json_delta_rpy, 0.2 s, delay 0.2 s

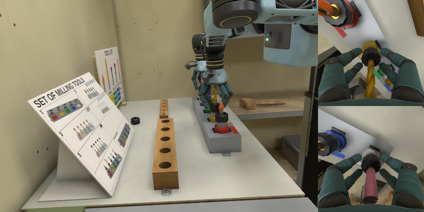R 333 -286 116, 0 0 -100, 46 -89 0, 36, tips 19 -26 131, 19 26 131, -19 27 130, -19 -27 131. L 326 14 118, 0 0 -100, 84 -54 0, 38, tips 19 27 131, 19 -27 131, -19 -27 131, -19 27 131. Base. Camera 474 827 376, 7 -95 -29, -100 -5 -9

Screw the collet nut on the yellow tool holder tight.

{"right": {"position": {"x": 0.1, "y": -0.4, "z": -0.1}, "rotation": {"roll": -0.2, "pitch": 0.0, "yaw": 23.7}, "grip": 0.32}, "left": {"position": {"x": 0.3, "y": 0.2, "z": 0.4}, "rotation": {"roll": 0.0, "pitch": 0.2, "yaw": 23.7}, "grip": 0.33}}
